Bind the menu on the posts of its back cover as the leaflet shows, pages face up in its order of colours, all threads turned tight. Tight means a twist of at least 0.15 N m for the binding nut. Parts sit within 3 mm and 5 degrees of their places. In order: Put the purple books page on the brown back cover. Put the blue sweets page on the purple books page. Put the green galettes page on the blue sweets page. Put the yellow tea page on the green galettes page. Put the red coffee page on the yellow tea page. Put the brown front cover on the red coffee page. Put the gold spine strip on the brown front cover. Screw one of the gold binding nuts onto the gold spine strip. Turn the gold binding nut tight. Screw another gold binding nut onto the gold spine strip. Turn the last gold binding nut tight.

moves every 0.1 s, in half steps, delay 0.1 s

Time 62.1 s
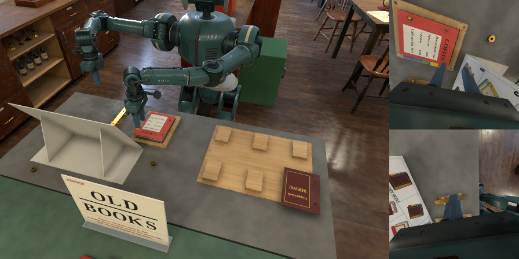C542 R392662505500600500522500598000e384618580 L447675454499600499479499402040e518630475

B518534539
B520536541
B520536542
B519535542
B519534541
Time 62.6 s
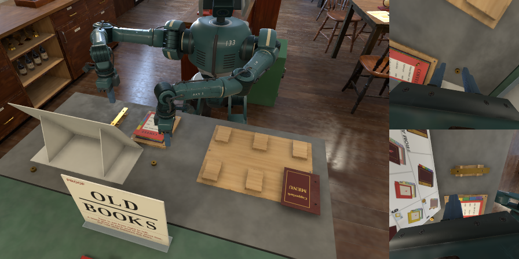C542 R418662471500600500507500600000e398618543 L479675428499600499494499400040e547630460

B518533538
B517530535
B515526530
B513522526
B510517520
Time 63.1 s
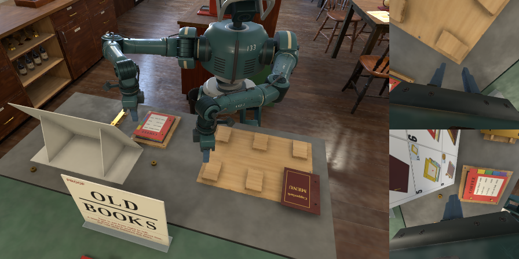C542 R446662443500600500493500600000e416618511 L513675409499600499508499400040e575630451

B506512514
B503506507
hold
hold
hold
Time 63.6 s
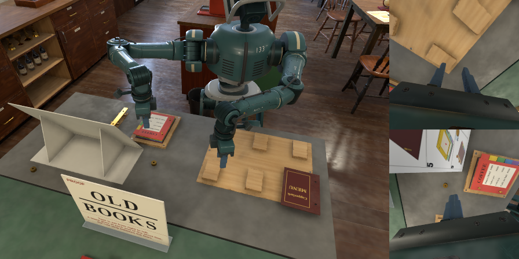C542 R456662435500600500488500599000e423618502 L524675404499600499513499401040e584630448

hold
hold
R522506494500502500500 L517502497500502500540
R549512486500506497500 L537506493500506500540
R569514480500508497500 L552508489500508503540
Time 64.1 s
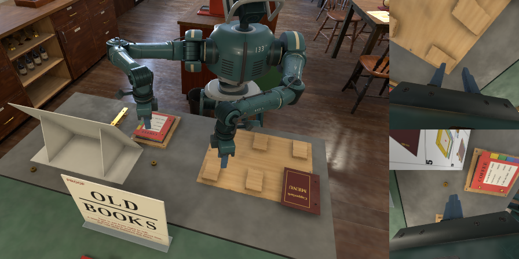C542 R459663434500600500490500599000e423618501 L526675404500600499512499401044e586630448

R580518477500510497500 L559510487500510503540
R581518475500510497500 L562510487501512501540
R581518475501510496500e531486447 L562510487501510501540
R584520475500510494500e537488444 L563508488501510501534
R583520476498510496500e537494447 L563508488500510503500
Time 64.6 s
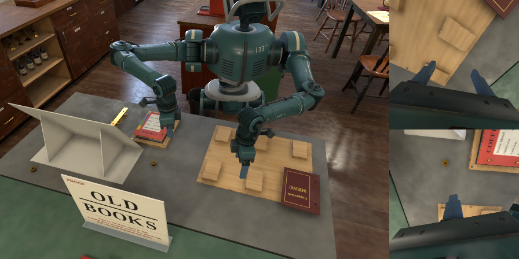C542 R481667427504600500499500600000e430615487 L543678400497600499502499400089e603633444

R581518475498508496500e541492448 L562508487500510503500
R583518474498508496500 L562510487500510500500
R584518475498510496500 L562510487500510500500
R583518476498510496500 L562508487501510501500
R583518476500510497500 L563508488501512501500e548500507
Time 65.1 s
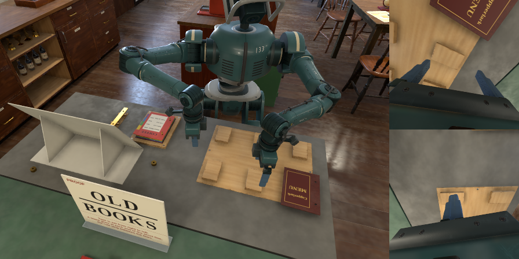C542 R504673421507600499508500600000e442613472 L560680397496600499492499400109e618636445

R583518474500510497500 L563510488501510501500e545498507
R581520475498510496500 L562510487500510503500
R581518475498510496500 L561510488500510503500
R581518475498508496500 L562508487500510500500
R584518475498508496500 L563508488500510500500
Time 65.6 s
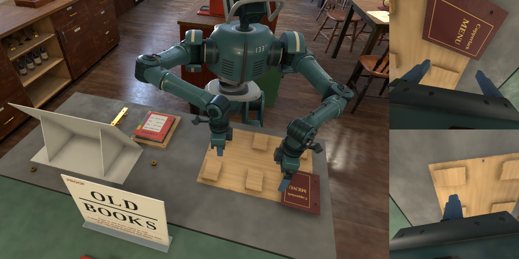C542 R527678414510600498518500598000e459615459 L578683393494600500482499402109e631637447

R583520476498510496500 L563510488501510501500
R584518475498510496500 L565510487501510501500
R583520474498510496500e573512478 L568510487501510501500
R583520474498510496500e577510482 L568512487501510501500
R586522474498508496500 L565514487499508501500
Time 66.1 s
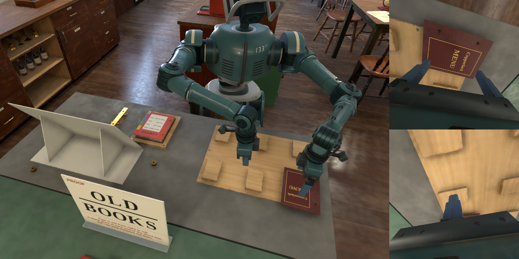C542 R550683407513599497527500596000e479619451 L596685390493600502472499404109e640638451

R587522475497508497500 L562516487499506501500
R584524475497506497500 L558516489500504500500
R577524477497504497500 L555516489
R559522481 L544516492500502500500
R543516486 L534514493
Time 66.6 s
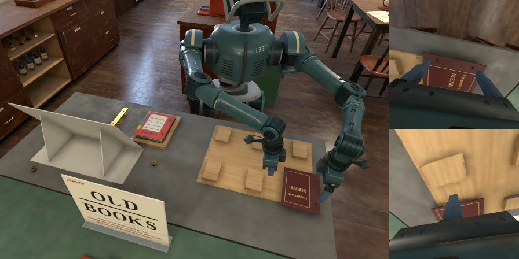C542 R573690400515599495532500595000e503625449 L612690386492600502468499405109e646640454

R525510491 L520508497
R513504495 L508504500
L503500500
hold
hold
hold
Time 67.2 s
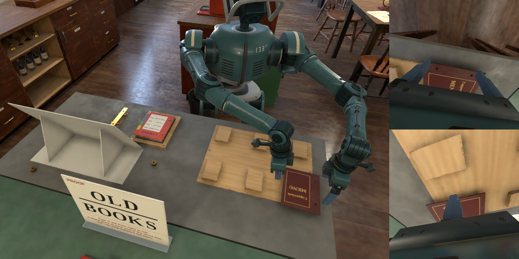C542 R578692399516599494532500595000e512628450 L616691386492600501468499405109e648640454

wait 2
R499500499 L496500499
R497502497
hold
R499500501
hold
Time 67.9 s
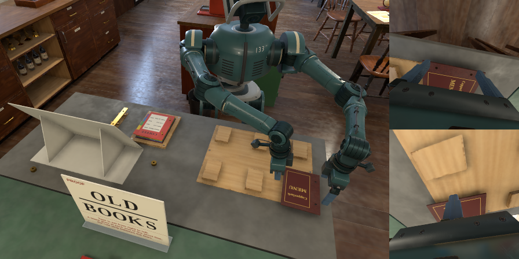C542 R577692398516599494532500595000e512628450 L615691386492600501468499405109e647640454

R501502499 L501502499
R508514494 L505512494500498500500
R515528493 L508524491e494502497
R511532494499498499500 L507530493
R504528498 L503526497
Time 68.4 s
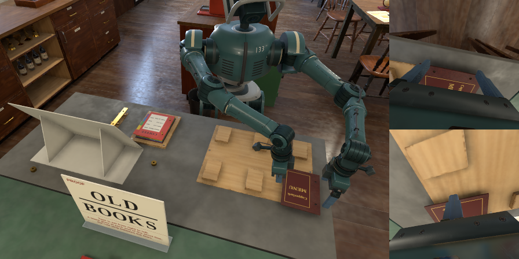C542 R579696397516599494532500595000e515631450 L616695384492600502468499405109e646641454

R500518500 L499518501
R501512499 L497510500
hold
L500502500
hold
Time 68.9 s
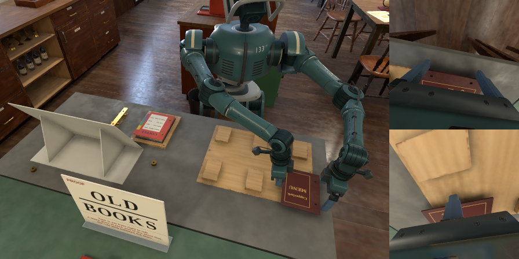C542 R580700397516598494531501595000e516634451 L616698384492600501468499405109e646643454

hold
R504500498 L496500502
R507500498 L493500502
R510500498 L492500503
R511500497 L489500503
R510500498500500500500 L490500505500500500500
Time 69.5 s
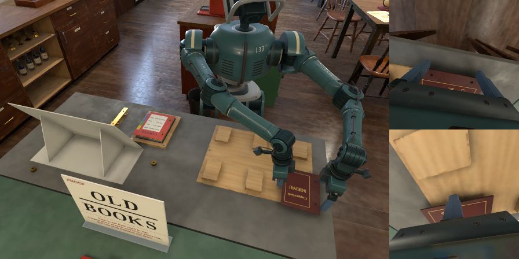C542 R581700397516599494531501595000e518634451 L615698384492600501469499405109e646643454

L489500503
hold
hold
R508482500 L487484502
R508466500 L487466502
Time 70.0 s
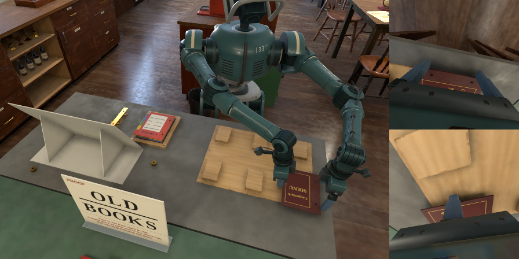C542 R581699397515599494532501595000e520634452 L615698385494600501470499405109e646643454

R510456498 L490456502
R510458498 L490460502
R508474500 L489476503
L489490503
hold
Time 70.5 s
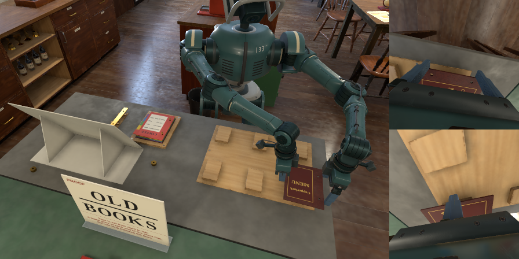C542 R581691396515599494531501595000e519629452 L615690385494600501470499405109e646639454

hold
B500499499
B499495493
R508498500 B498488481
B496480469
B495474461
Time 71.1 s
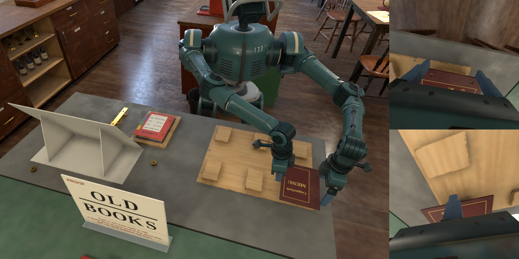C542 R575691396514599494534501594000e514629453 L610690383493600501467499406109e642639452

B494471457
B495473458
B496477465
B497484476
B498493489
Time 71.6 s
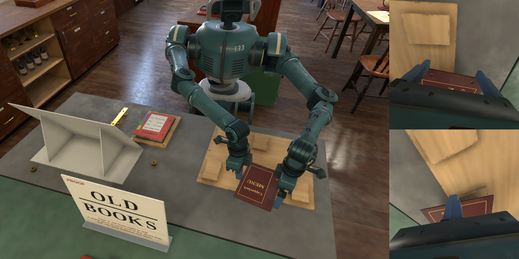C542 R539691398514599492548501588000e488629464 L571690381494600502453499412109e614639443

hold
hold
hold
hold
hold
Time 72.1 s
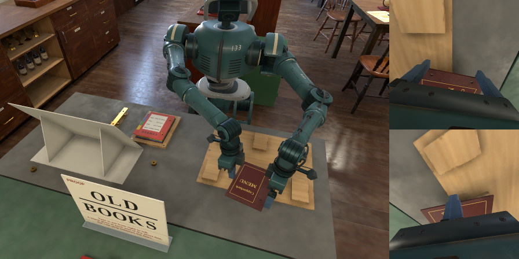C542 R536691399513599492549501587000e485629465 L567690381494600502452499412109e611639443

hold
R489498514 L471498522500500503500
R468498533497498497500 L452498542
R452496548498496496500 L435498557502498504500
R444496557500494497500 L427498566503498503500
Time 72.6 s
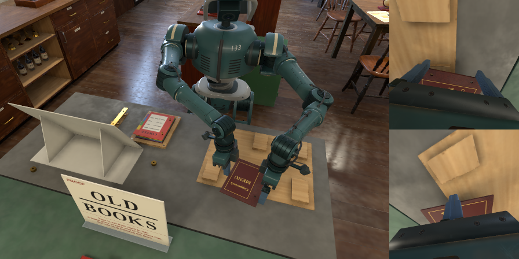C542 R530691404513599491549501587000e476627465 L562690386494600501453498412109e612640443

R441496560500494497500 L423498570503498503500
R439496561500496497500 L421498571502498504500
R439496561500496497500 L421496571502498504500
R439498561500494497500 L421498571503496503500e476502494
R441498560498494496500 L423498570503496503500
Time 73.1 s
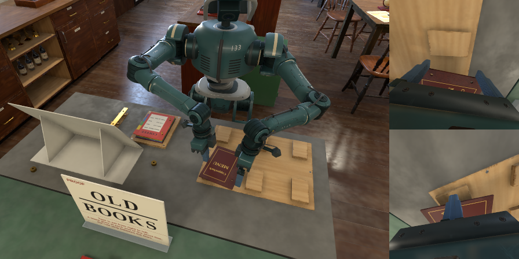C542 R511691421514599492545501589000e448622471 L543689404494600501456498410109e610643443

R439496561500494497500 L420496570502496504500
R439496561500494497500 L421498571502496504500
R442498561 L423498570502496504500
R442498561500496497500e435492557 L423498570502496504500
R439498561500494497500e438492563 L421496571502496504500
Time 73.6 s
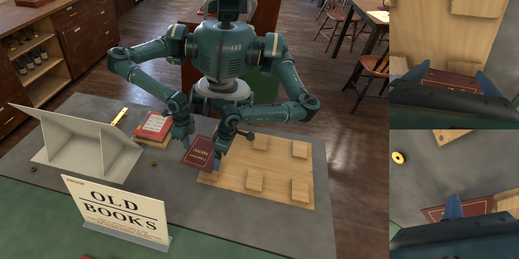C542 R492691437514599493541501591000e427620484 L525689422494600501460499409110e601644441

R441496560498494496500 L421496571502496504500
R442496561498494496500 L420496570502496504500
R442496561500494497500 L423496570502494504500e436500500
R442498561500494497500 L423496570e434498503
R444500560500494497500 L423496567500494506500
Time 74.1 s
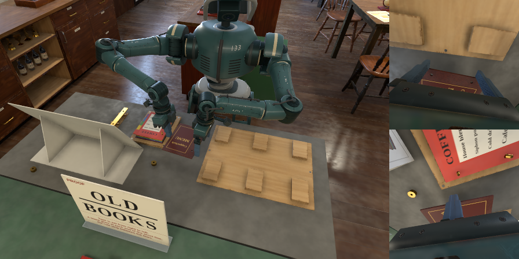C542 R473690454514599493537501593000e411619503 L507689440495600501463499407110e586645440

R446500557 L424498566
R448500555498494496500 L425498564502494504500
R449500557498494496500 L428498564503494506500
R451500555500494497500 L428500564502494507500
R452502554500494497500 L430500563500494506500
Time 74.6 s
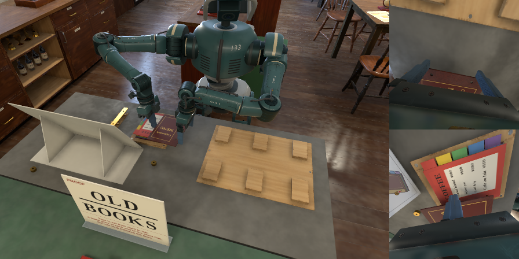C542 R455690469514599494533501594000e401623528 L490690457495600501467499406110e567646443

R453504552 L431500558500494506500
R456504549500496494500 L434500556
R467502541501494496500 L445500547502496507500
R478502532 L456500538
R492502520 L470500523
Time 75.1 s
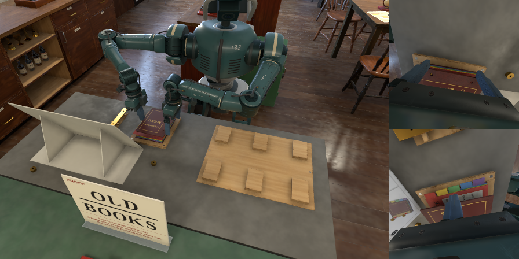C542 R441691481514599495530501595000e400629550 L476690470494600500470499405110e552646450

R503500508 L479498513502498504500
R509500503498498496500
hold
hold
hold
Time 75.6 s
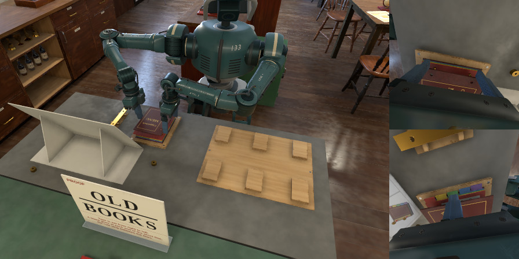C542 R439691483514599494530501595000e400630555 L474691472495600501470499405110e548646452

R514506497500496494500 L490504502500496506500
R514512494500494494500 L490510502500494506500
R513512495 L490510502
R513510498 L489508503
R513510501 L490506505
R513508501 L489506503
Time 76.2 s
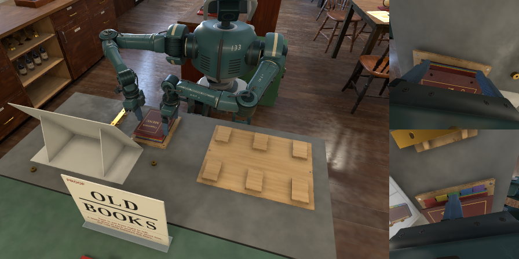C542 R439694482515599495528501596000e400630553 L474693472495600500472499404110e549648452

R513504501
hold
hold
R513508501 L489506503
R513514501 L489512503
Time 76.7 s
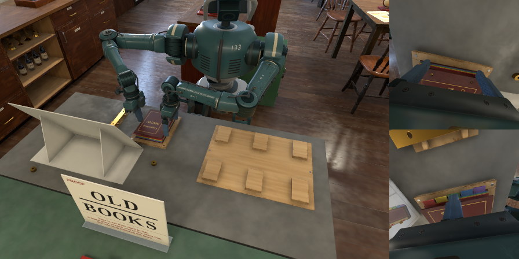C542 R439695482515599495528501596000e400630553 L474694472495600501471499404110e549648452

R514512500 L489510503e501498499
R511506500 L490504502e501498499
R507502501 L493500502
R503502503 L499498501
R497502506 L504498498
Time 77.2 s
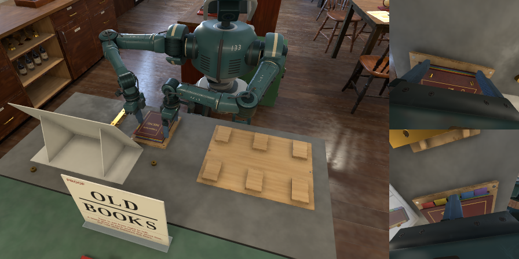C542 R439697483515599495528501596000e400630553 L474697472494600501471499404110e549649452

R492500506 L510498495
R492500503500500500500 L510500495
hold
hold
hold
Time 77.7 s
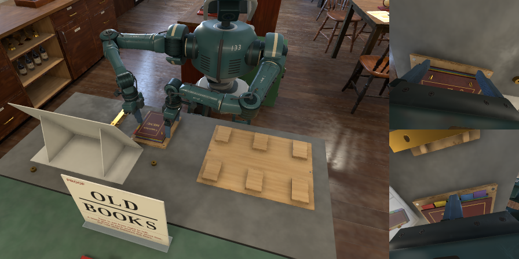C542 R438697483516599495528501596000e400630555 L476696471492600501472499404109e552649451

hold
hold
R503500500 L501500499
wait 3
R490478502 L508480497
R483458503500498500540 L518458495
R485458505500494500500 L532444492
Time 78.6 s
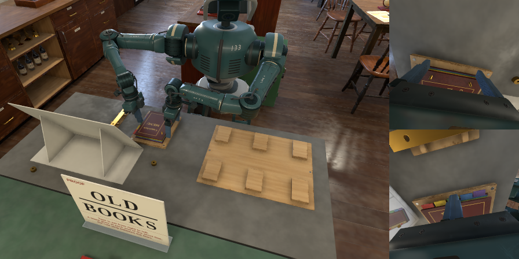C542 R437696484516599495527501596000e400630556 L477695471492600501472499404109e553648450

R485468505501486501500 L545440490
R483476506502474504500 L563450488500498497500
R482482508502460504500 L576462487500498494500e557466472
R479488510500444506500 L587470486501500493500e570456470
R478492509499430507500 L593472486501500493500e580464474
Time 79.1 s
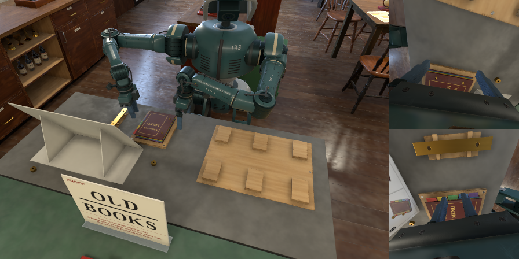C542 R432687485515599498508500600038e401630558 L491681468494600500473498404109e564642444

R476496511497416509500 L599474486498500493500e586458479
R473502511496404510500e500500503 L603474484498500493500e592460485
R471506514495406509500e502508510 L599480486501500493500e593478495
R469508512493412507500e505510518 L593484486
R468506511495424506500e506508525 L573490489
